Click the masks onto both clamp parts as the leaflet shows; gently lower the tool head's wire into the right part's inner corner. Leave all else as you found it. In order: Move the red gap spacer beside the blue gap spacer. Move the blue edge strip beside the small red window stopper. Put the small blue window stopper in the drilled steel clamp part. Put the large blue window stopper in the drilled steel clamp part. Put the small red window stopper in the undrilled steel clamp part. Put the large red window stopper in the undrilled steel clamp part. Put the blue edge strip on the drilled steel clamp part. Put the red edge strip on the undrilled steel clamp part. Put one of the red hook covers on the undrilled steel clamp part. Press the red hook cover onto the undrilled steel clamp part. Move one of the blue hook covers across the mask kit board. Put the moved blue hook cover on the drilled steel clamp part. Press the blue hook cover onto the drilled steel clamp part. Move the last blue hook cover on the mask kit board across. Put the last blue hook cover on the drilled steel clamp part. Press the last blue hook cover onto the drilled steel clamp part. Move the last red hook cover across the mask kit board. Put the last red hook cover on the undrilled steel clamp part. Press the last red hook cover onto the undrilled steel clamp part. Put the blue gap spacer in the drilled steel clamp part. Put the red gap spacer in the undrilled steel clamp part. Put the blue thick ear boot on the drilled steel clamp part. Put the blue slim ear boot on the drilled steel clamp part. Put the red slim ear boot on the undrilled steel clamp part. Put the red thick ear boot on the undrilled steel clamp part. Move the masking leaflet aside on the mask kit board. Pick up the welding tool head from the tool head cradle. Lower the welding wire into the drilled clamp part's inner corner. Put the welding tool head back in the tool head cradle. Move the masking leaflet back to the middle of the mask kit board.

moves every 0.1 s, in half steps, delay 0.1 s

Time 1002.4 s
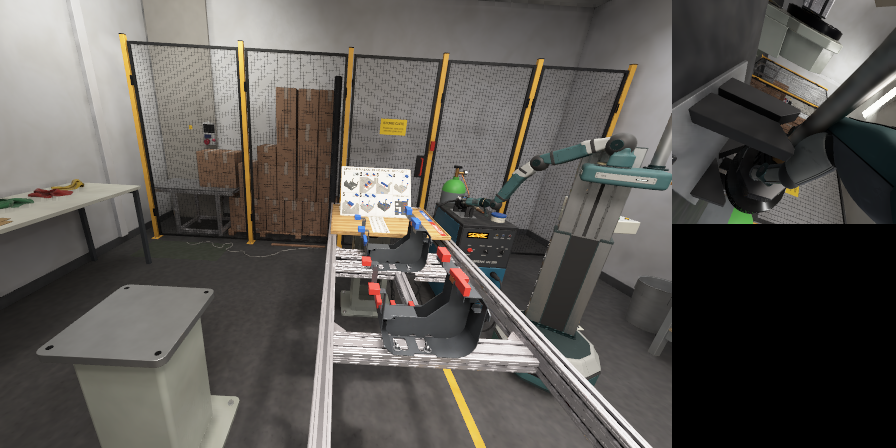C520 R750623763504527596403480510034t535518626i523571629m502564628e802535673

R508494503499504512500
R508494503499504507500
R509494505500504504500
hold
R508496503500504500500
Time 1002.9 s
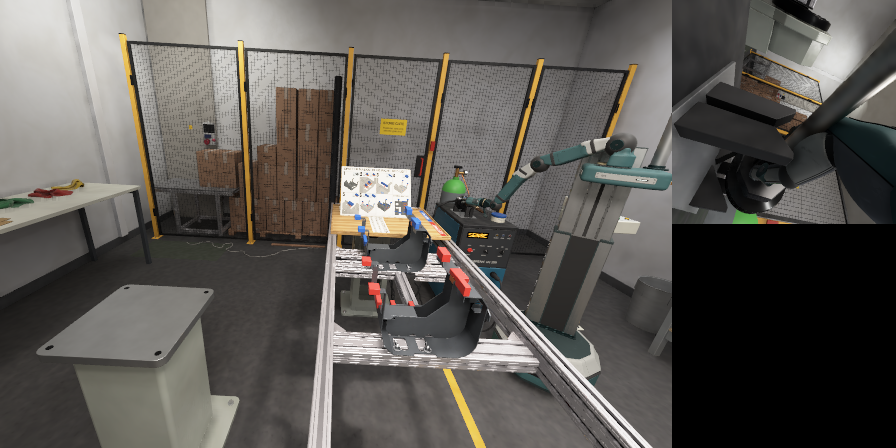C520 R750622764503529596405472511034t535518626i523571629m502564628e802536672

hold
hold
R512498503493502499500t493527495i497478495m502489496
Rt495509500i499492499m501496499
R512500503t500499500i500501500m500501500
Rt499496500i500503500m500504500
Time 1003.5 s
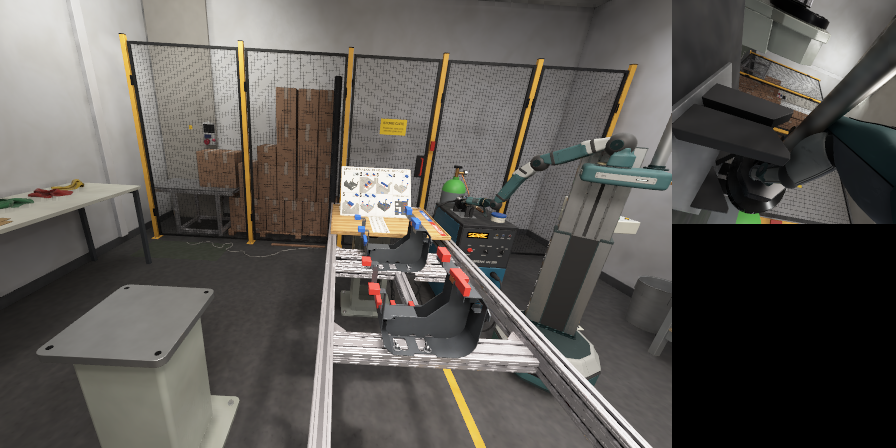C520 R750623763503531595405472512035t538517625i523572629m502564628e802535673

R511496506t497496500i500505499m500506500
R506496504t488494499i499514496m501515498
Rt485485498i498519496m500524497
Rt477479497i498519497m501531496
Rt485489499i499511499m501518498
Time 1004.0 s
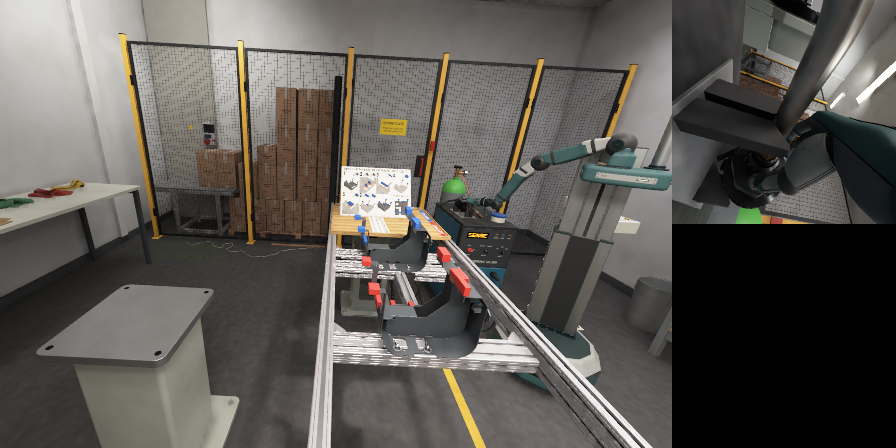C520 R751622764504532595405473513067t527503624i522588626m503583626e803534673

R501502497t492501500i499503500m501507500
R502500499m501499501
hold
Rt500504500i500497500m500497500
R500502500496500495500t500506500i500494500m500495500
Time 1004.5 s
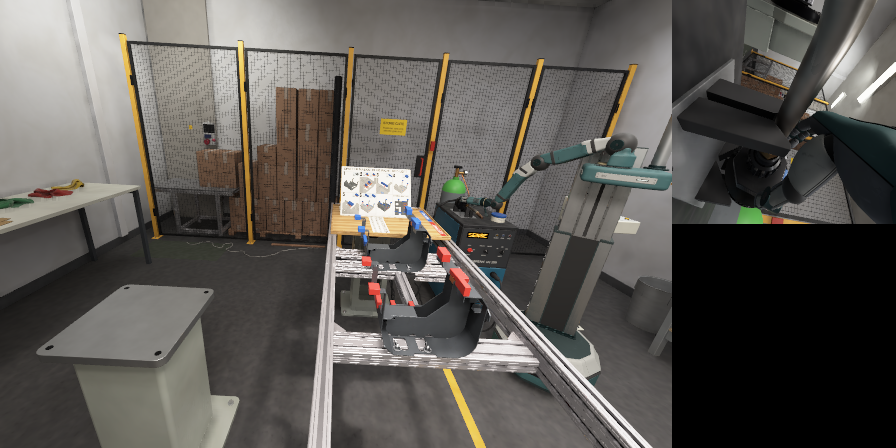C520 R751622764504532595405473513079t515500624i521594625m504594625e803534674

R500502500491500491500m500495500
R498502501486498484500i500498500m500499500
R498502501482498480500i500499500m500498500
R498502501480498476500m500498500
R498502501479498477500
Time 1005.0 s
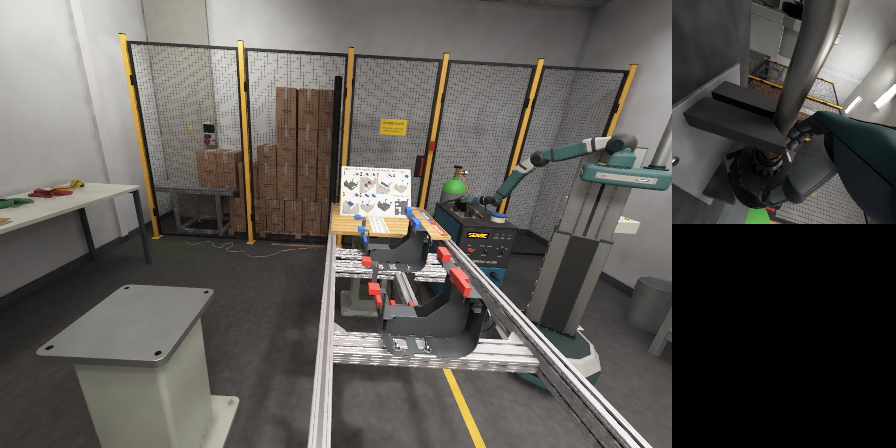C520 R751624764508542591402487514069t515505624i521588625m504590625e801525676

R498504501479498477500
R499504503479496477500
R500506504479496477500
R500508504479496477500
R500508504479496479500
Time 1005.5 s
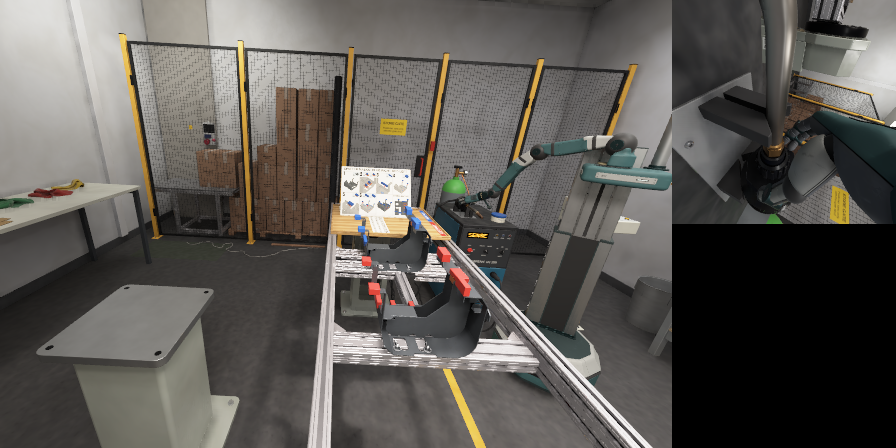C520 R751625764515554583401509512068t515505624i521588625m504588625e800519677

R500506504481496482500
R502506504484498485500
R503504503489498490500m501497500
R503504503493500494500
hold
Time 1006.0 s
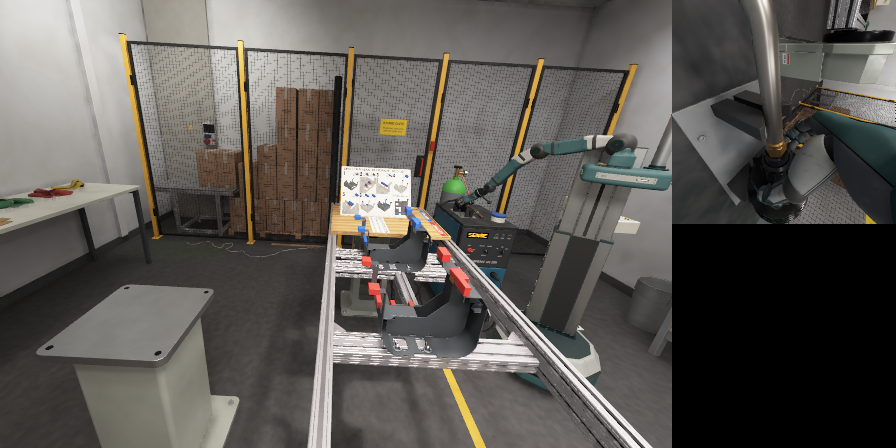C520 R751627764521563575403525506069t515505624i521588625m504590625e799518677

Rm500495500
hold
Rt500504500i500497500m500498500
R506500499t500513500i500487500m500499500
R507500497t500513500m500499500
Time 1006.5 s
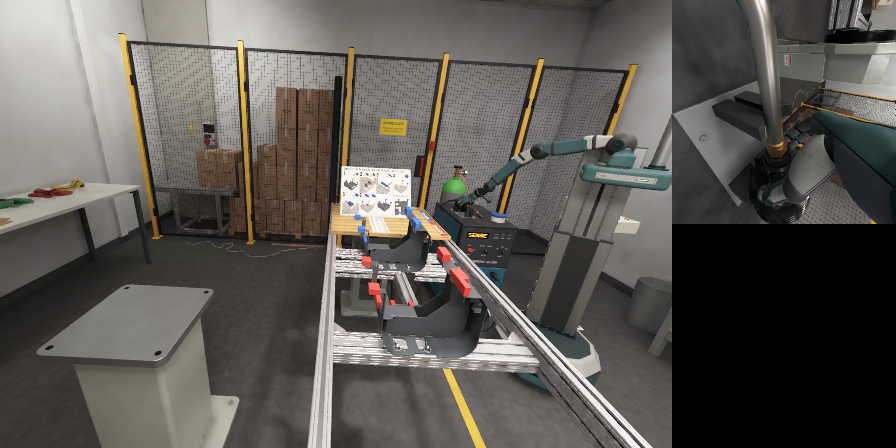C520 R751627764521564574404526505063t515509624i521584625m504591625e800518677

R506502495t500502500i500496500m500499500
Rt500504500i500501500m500495500
Rt501512498i500494499m500491499
Rt502527494i500483497m500487498
Rt502524494i500483497m500489499
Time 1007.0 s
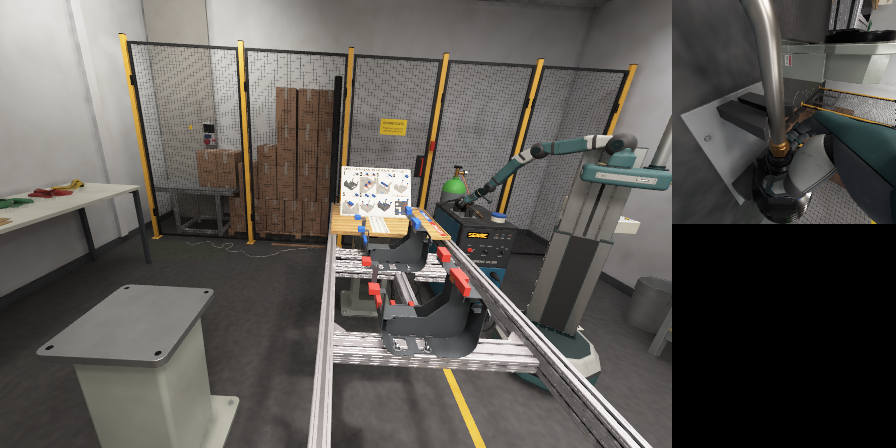C520 R752627764522564574404526505044t516522623i521578625m504583624e800517677

R497498499t502524494i499479496m500489499
Rt502524494i499478496
Rt502526493m500492499
R500498500
R501498502
R502498504t501525493i499480496m500494499
Rt501523494i499481496
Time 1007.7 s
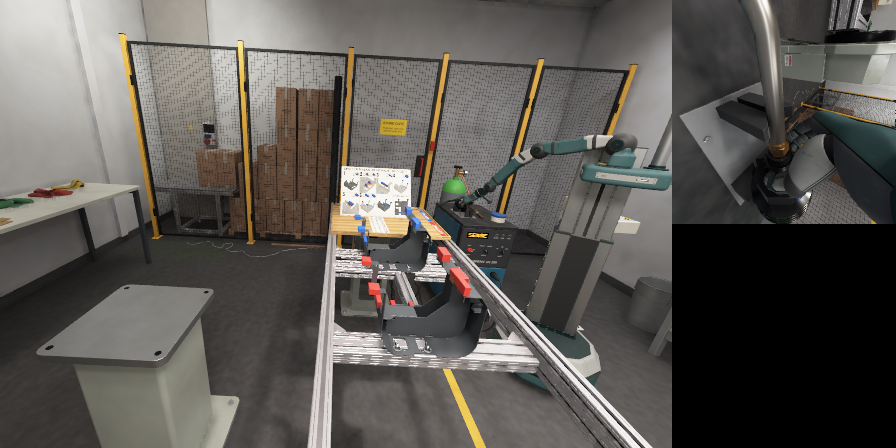C520 R751627764522564573404526505041t516522624i521577625m504579625e800517677

Rt501522494
Ri499482496m500495499
R501498502503500501500t501527492i499478495m500493499
R501498502506500504500t502530490i499477494m500492498
R501498502508502507500i499476494
R501498502511502510500
R501498502515502513500
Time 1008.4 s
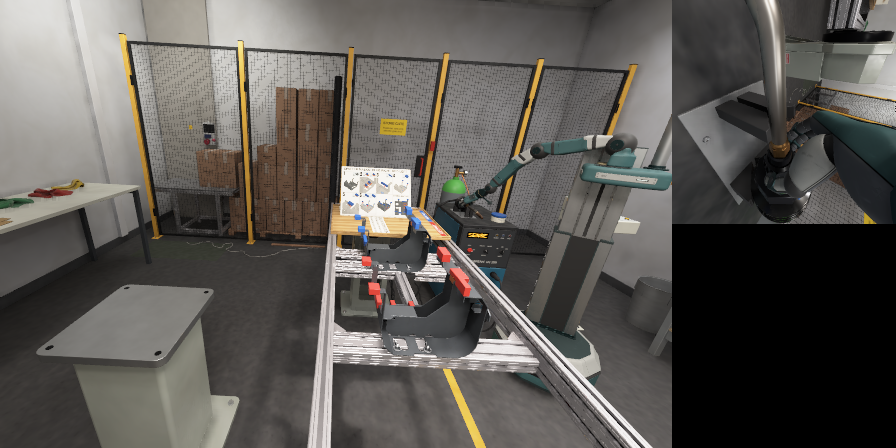C520 R751627764520562576403523507041t515522624i522577625m504579625e800517677

R500498500516502515500
R500498500516502515500
R501496502516502515500
R500496500516502515500t504528492i498478495
R500496500512504517500
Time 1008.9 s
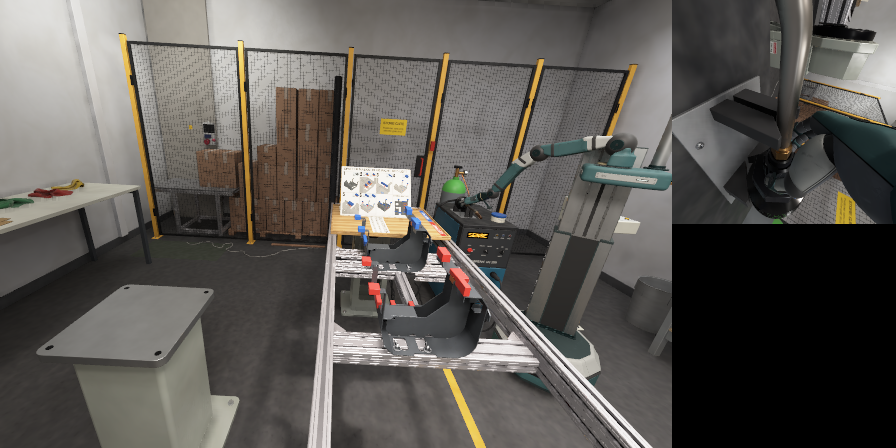C520 R751627764514553583401509511041t515521624i522576625m504579625e800521677

R502496499510504517500t503527492i498480495m501494499
R503496501510506517500t504526493i498482496m501495499
R505496502508506518500t504524494i498484497m501496500
R505496502508506518500t505523494i498485497m500497499
R503496503507504516500t505522494i498486497
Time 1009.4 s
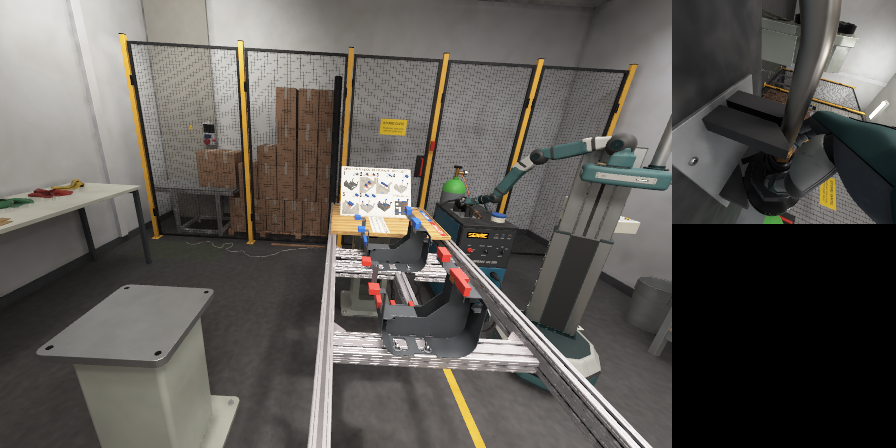C520 R751627763509548587402491515042t514520624i522575625m505578625e801527675

R505496502508504512500t505522495
R505496502506502508500t505525494i498485497
Rt505529492i498482496m500495499
Rt505530491
hold
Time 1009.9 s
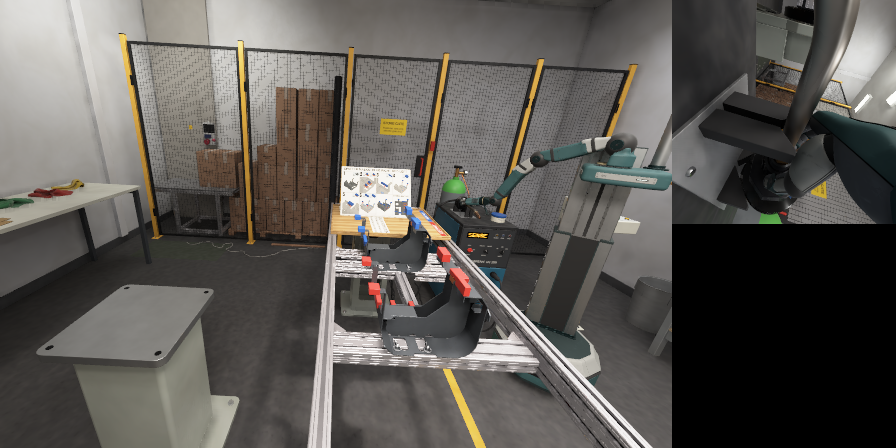C520 R751627763507545589402485516041t515520625i522575625m504577624e801529675

Rt505529492
Rt503519496i498488498m500497500
Rt501504500i499497500m500499500
R506496504t500499500i500502500m500502500
Rt500497500i500504500m500504500
Rt499493499i500507500m500507500
Rt499480499i500520500m500518501
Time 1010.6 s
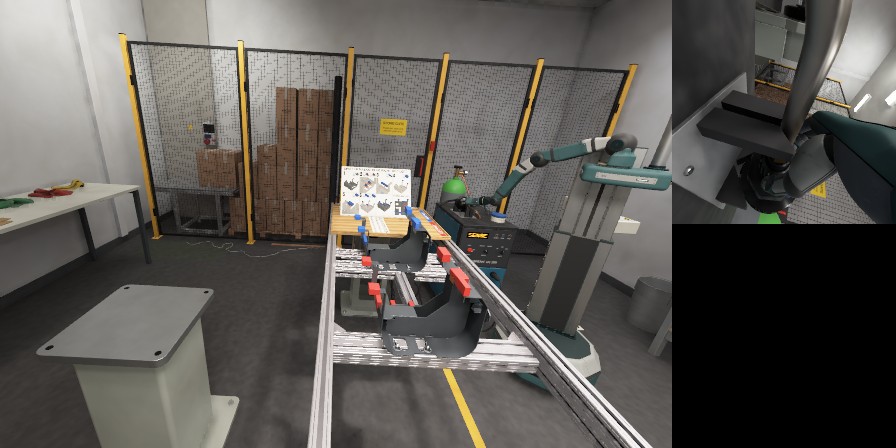C520 R751627764508545589403485516048t516516625i522578625m504580624e802529675

Rt499482499i499515500m500519501
Rt500489499m499519500
Rt500498500i499501500m499515500
Rt500501500m500499500
Rm500493501
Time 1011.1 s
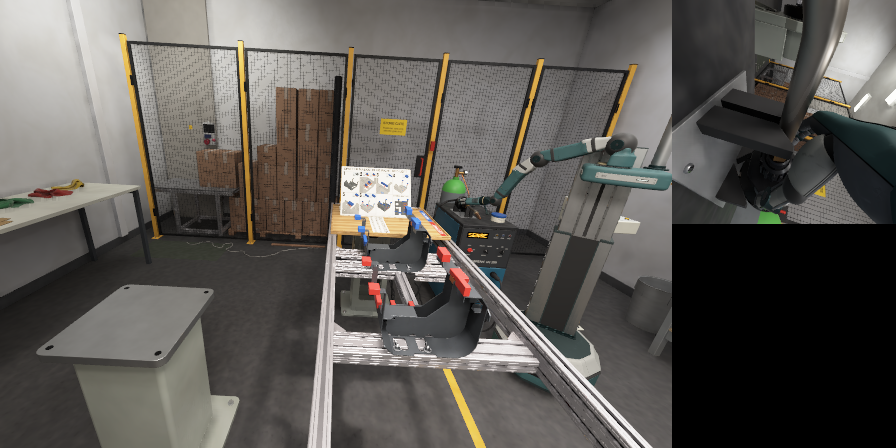C520 R751627764508545589403485516083t515499624i521594626m504601625e802529675

Rt500501500m500492500
hold
hold
hold
hold
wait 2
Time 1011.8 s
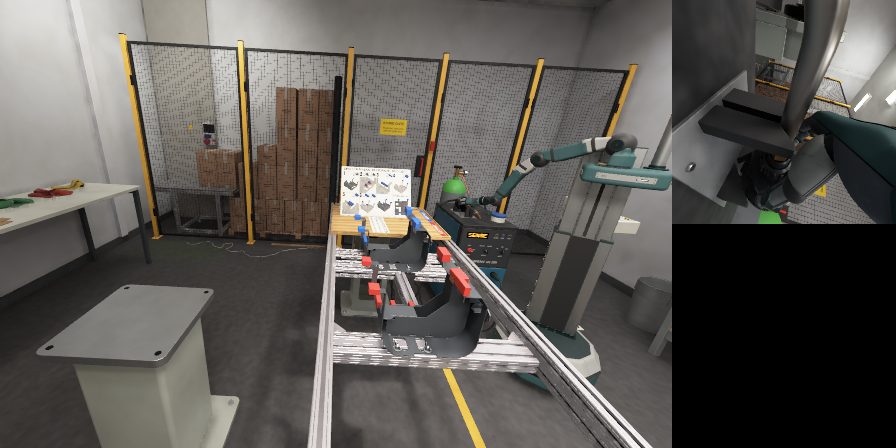C520 R751627764508545589403485516079t515500624i521594626m504594625e802529675

hold
R495484494
R492464488500498500500
R489446485
R489432485500498500500
R492424488
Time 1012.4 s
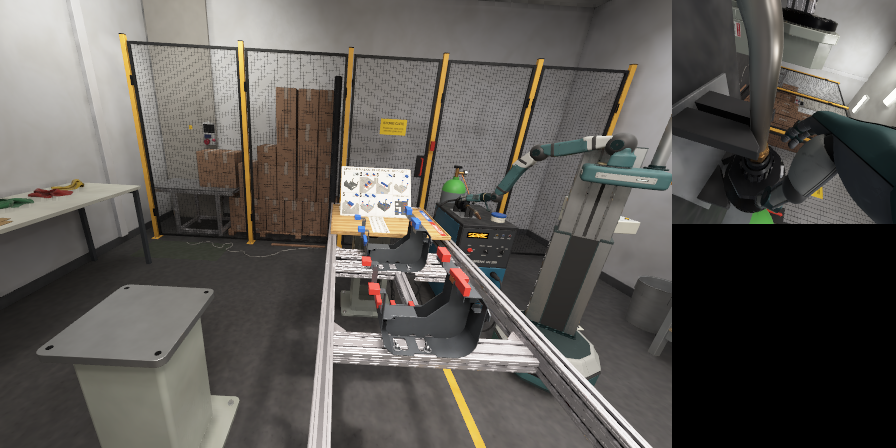C520 R749618761506545589402484515079t515500624i521594626m504594625e799520676

R500422489499498498500
R507424481
R516428473
R523432468
R525436467
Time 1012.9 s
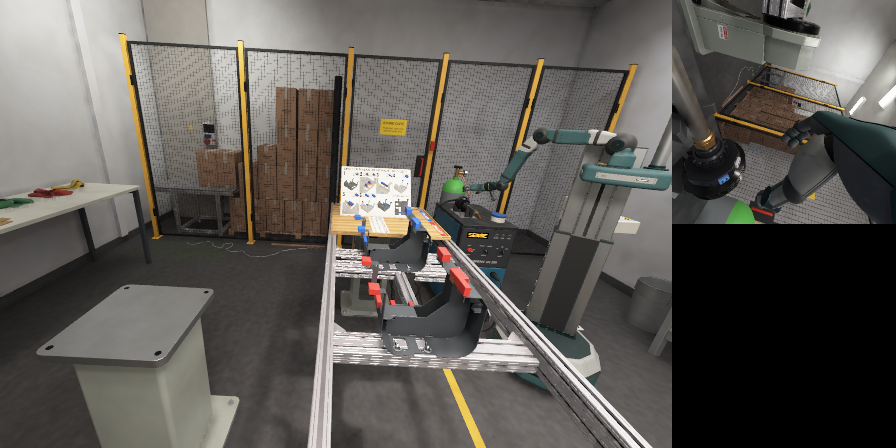C520 R751596755505545589402485513079t515500624i521594626m504594625e797492677

R522442470
R518454477
R511474486
hold
R503500501
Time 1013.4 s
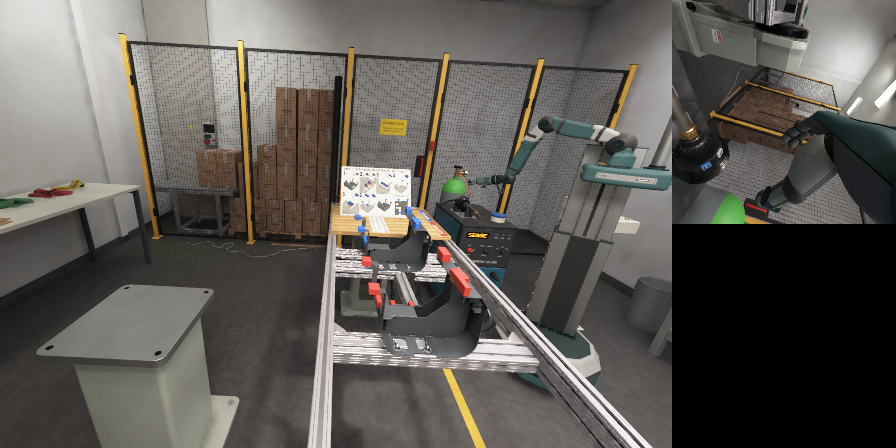C520 R755586749505546589402485513079t515500624i521594626m504594625e799480675

hold
hold
hold
R482494484493498503500t500513500i500490499m500488500
R460488465486496504500
R441480448480492505500t500513500i500490499m500488500
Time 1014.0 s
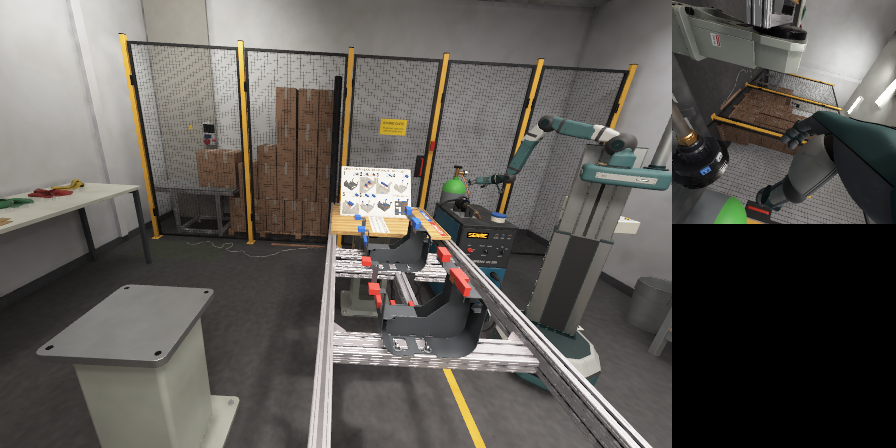C520 R752586747504549587402484513068t515506624i521588626m504588625e798480674

R427476436475492507500t500501500i500499500m500499500
R421474433472492506500t501509499i500493500m500497499
R419474429471492504500t500503500i500495500m500496500
R422474425471492504500t500504500
R423474423470494502500t500504500i500496500m500499500
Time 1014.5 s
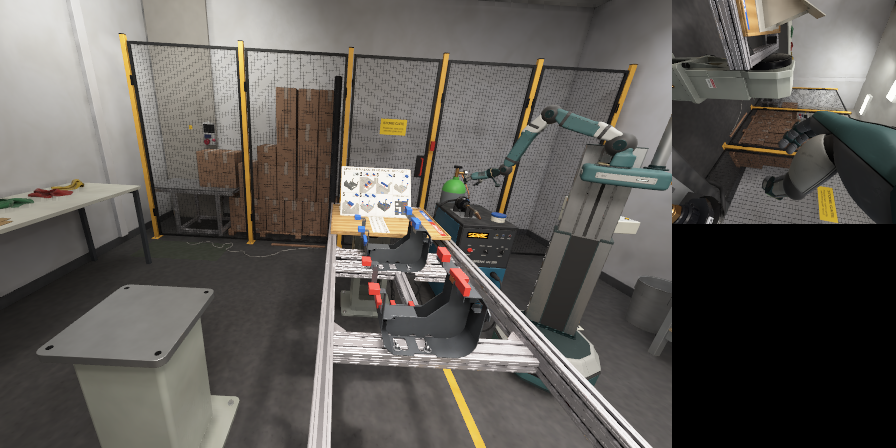C520 R732580730495568573402482510047t515517624i521579625m504579625e792469664

R428474418471494500500t501518497i499488499m500495499
R431474415471494500500t500505500i500496500m500498500
R434474413473496499500t500495501i500502501m500499501
R434474412473496499500
R435476411472498497500i500504500
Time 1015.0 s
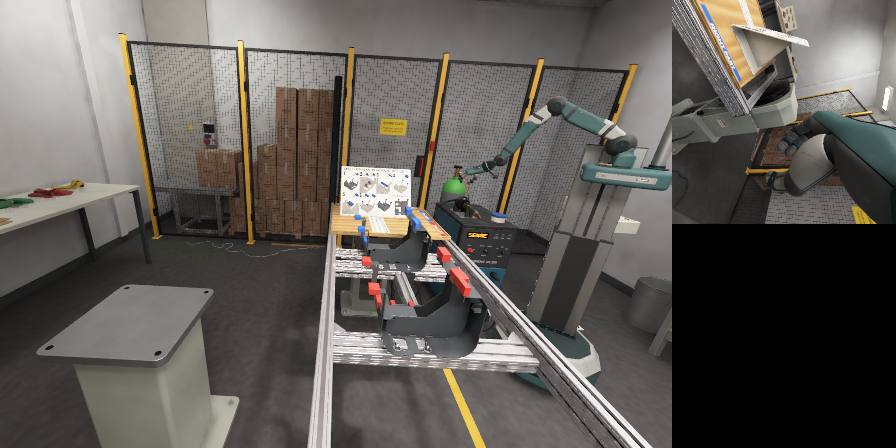C520 R712573705492585551402485510042t515519624i521575626m504577625e786458650

R439476409473498495500
R444474407475498494500
R450476404475500494500
R453476401475500494500
R455476400476500491500
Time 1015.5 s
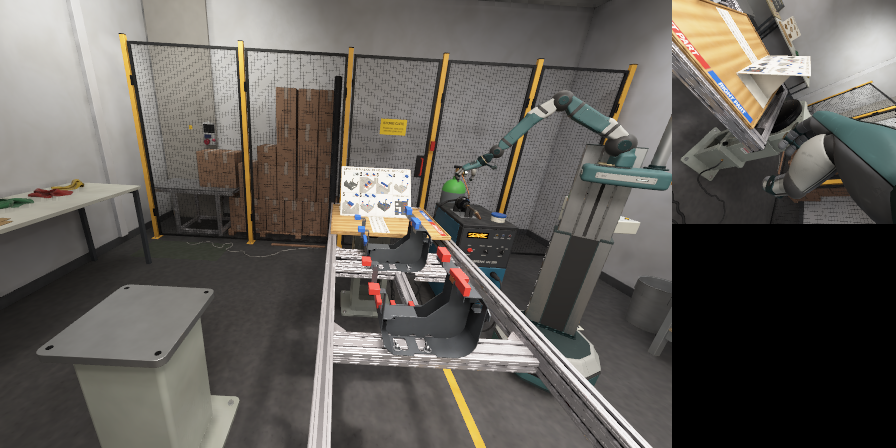C520 R698567680496595530401493511045t515517625i521577625m504577626e783453638

R456476399477500488500
R458476398477502488500
R464476396480502489500
R470478395482502489500
R474478395481502487500
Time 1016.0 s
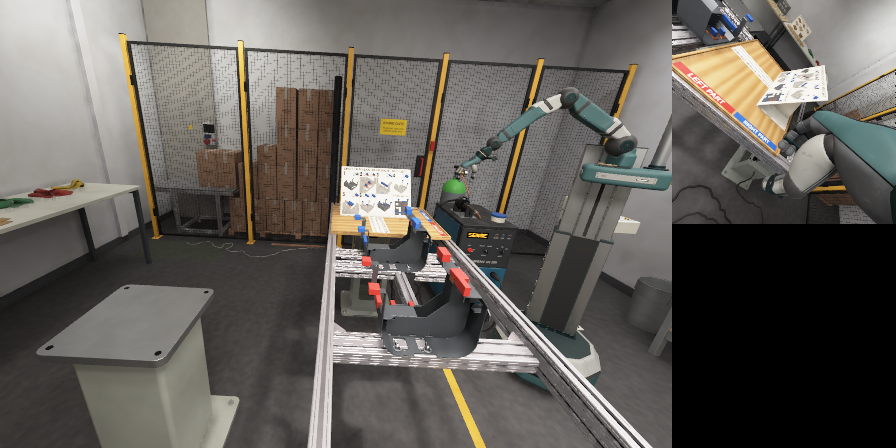C520 R688561652507599511401506513045t515517625i521577625m504577626e780452627

R478478394482504484500
R480478393484504483500
R482478392484504485500
R486478392486504484500
R493478391488504483500
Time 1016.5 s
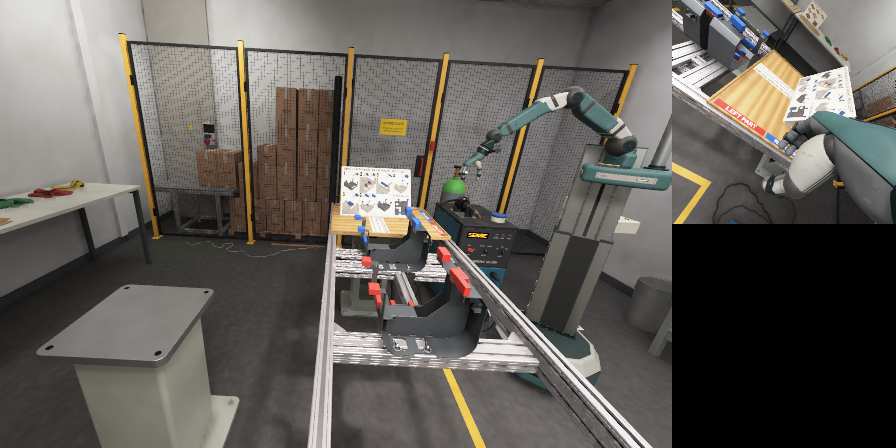C520 R684555624521598496404522515045t515517625i521577625m504577626e777453616

R499478391490506483500
R501478392490506483500
R503478391492506482500
R505478390494506481500
R510478390495506480500
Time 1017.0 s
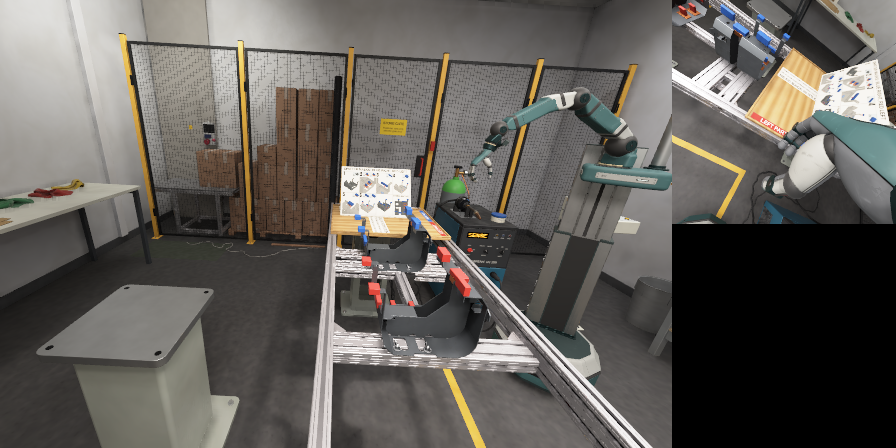C520 R685549595537592486409539517045t515517625i521577625m504577626e774456604

R515478392495506480500
R522478393498508481500
R525478394500508480500
R527480395501506482500
R528480397503506481500
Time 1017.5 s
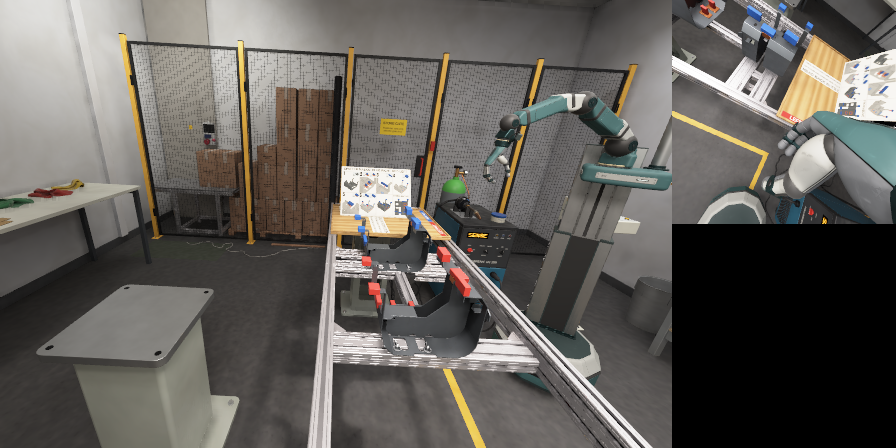C520 R691543566551584482419554522045t515517625i521577625m504577626e772461591

R526482411503506483500
R520486432503504488500
R509492463
hold
R501498502
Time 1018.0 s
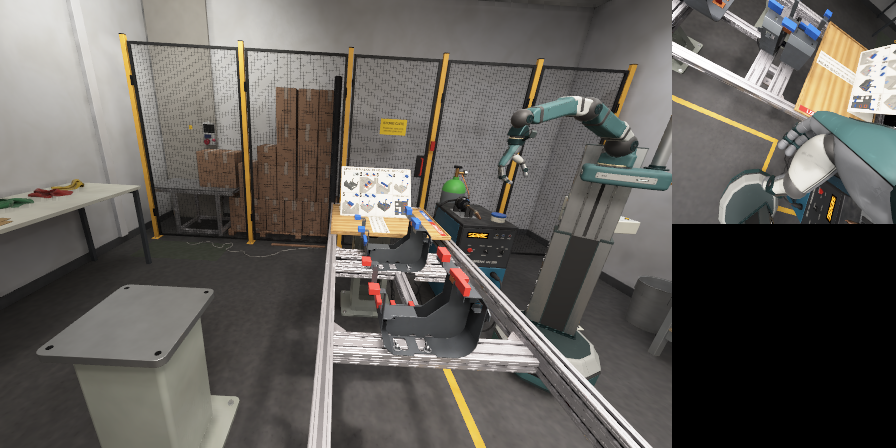C520 R695540551558579481425561525045t515517625i521577625m504577626e771467584

hold
hold
B500500500
B503500497
B510500491
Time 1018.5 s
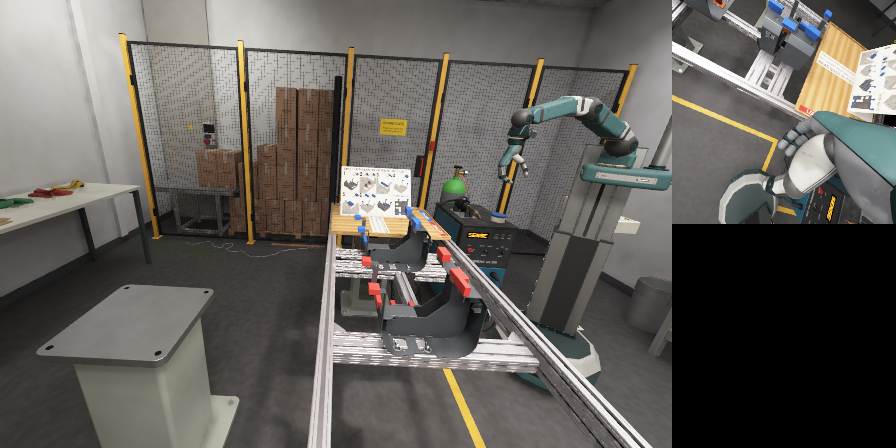C520 R695540551558579481425561525045t515517625i521577625m504577626e771467583

B518500482
B525499471
R495502498 B532498461
B539498454
B545497449
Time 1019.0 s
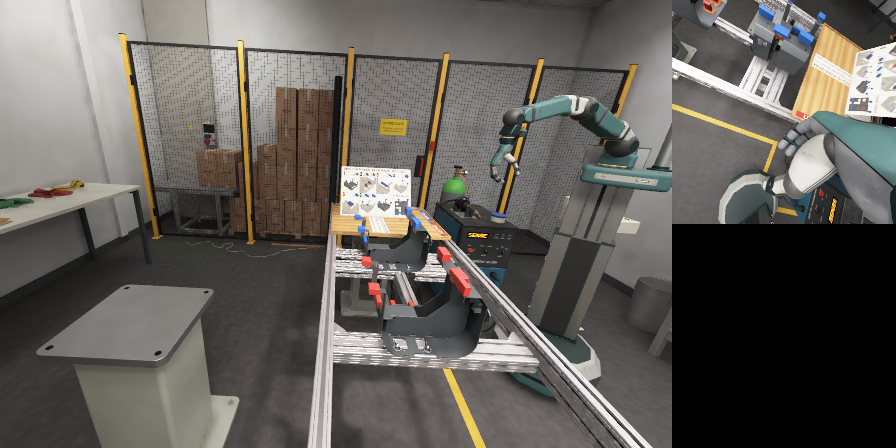C520 R681540552557579477427561531045t515517625i521577625m504577626e760467578

R499502498 B551496444
R498502501 B557495441
B562495440
B565494439
B568494437
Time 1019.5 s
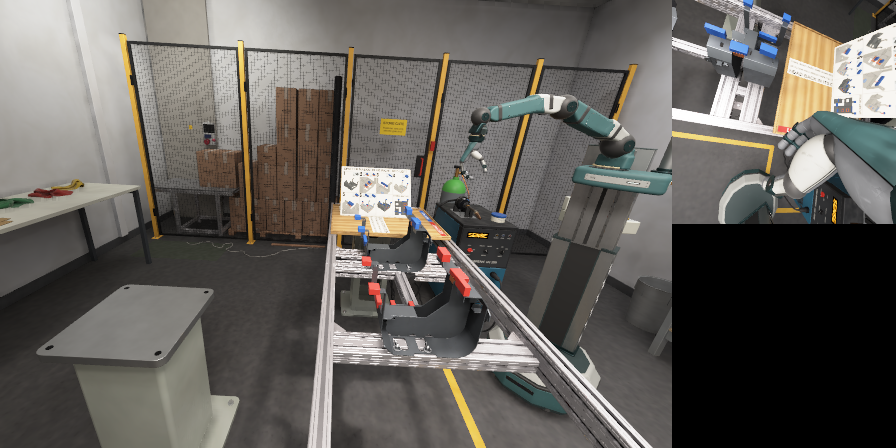C520 R651540565551579466435561545045t515517625i521577625m504577626e733467576

R498500501500502500500 B571493437
B573493437
B573493439
B573494441
B572494442
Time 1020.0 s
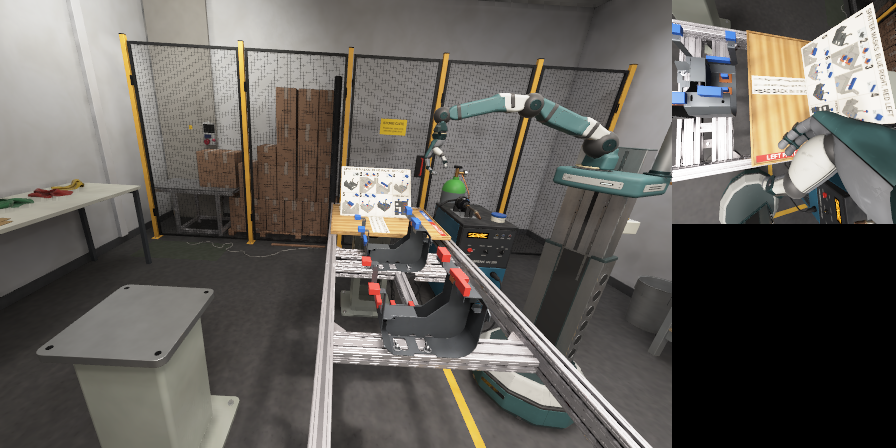C520 R617540589541579455448561560045t515517625i521577625m504577626e699467579

B570494442
B568495444
R502500501 B565495449
B560496451
B556496455
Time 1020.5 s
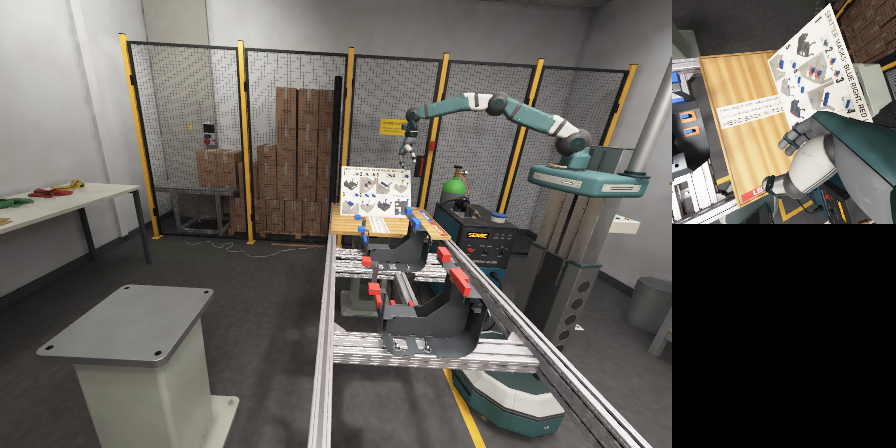C520 R593540613531579447461561569045t515517625i521577625m504577626e674467586

B551497460
B545497466
B539498472
R503498499 B532498479
B525499485
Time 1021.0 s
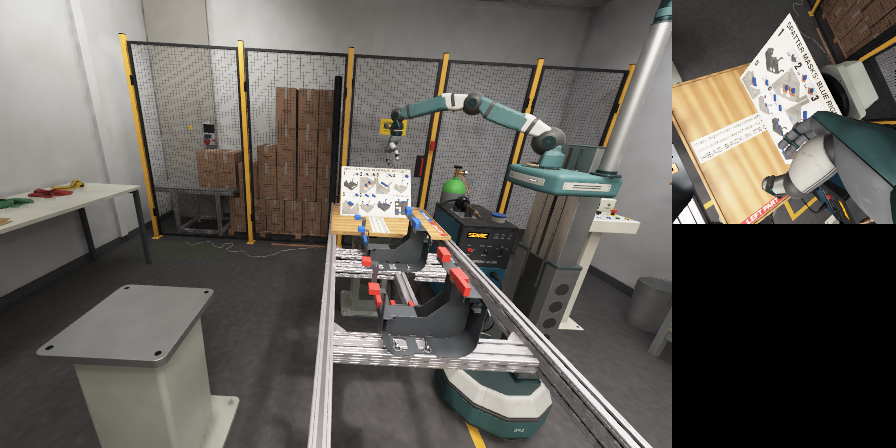C520 R578540637522579443473561574045t515517625i521577625m504577626e651467598

R501498498500498500500 B518499491
B510499497
R502498499500500500500 B505499498
B510499490
B523499475
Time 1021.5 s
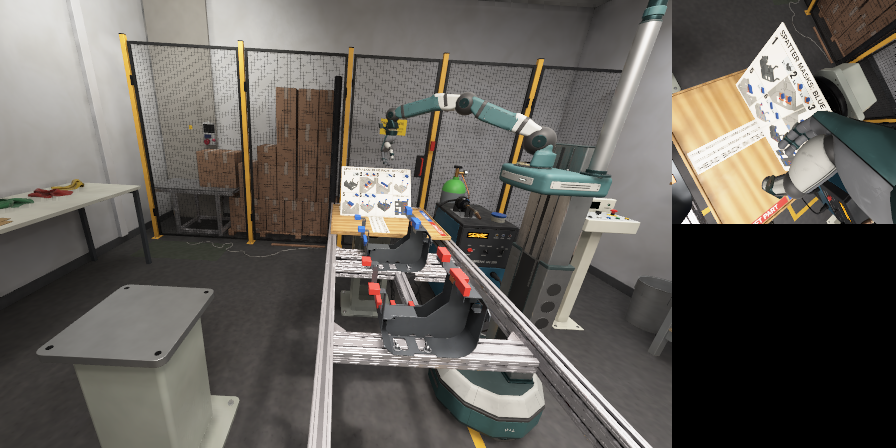C520 R574540640521579443474561575045t515517625i521577625m504577626e646467599

R495504505 B537498465
B548498459
B556498453
B560497449
R502500502 B559498447
